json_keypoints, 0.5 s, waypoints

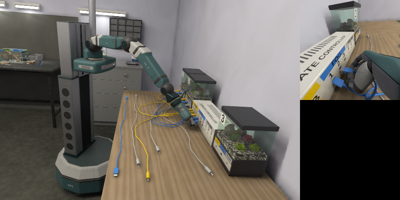R 822 -265 21, 60 35 -72, 36 -92 -15, 0, tips 13 37 104, 18 60 108, 6 45 63. Base. Camera 834 -1240 491, -25 90 -35, 95 29 8
{"arm": {"points": [750.2, -306.5, 107.3, 818.6, -255.4, 22.3, 825.8, -274.0, 19.3], "thumb": [12.8, 37.2, 104.2], "index": [18.0, 60.0, 108.3], "middle": [6.4, 44.8, 62.7]}, "base": [0.0, 0.0, 0.000]}

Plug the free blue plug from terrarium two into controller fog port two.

{"arm": {"points": [760.5, -301.5, 107.7, 829.0, -250.7, 22.7, 836.1, -269.2, 19.8], "thumb": [19.8, 57.7, 91.5], "index": [24.0, 36.2, 90.4], "middle": [6.4, 44.8, 62.6]}, "base": [-0.1, 0.0, -0.001]}
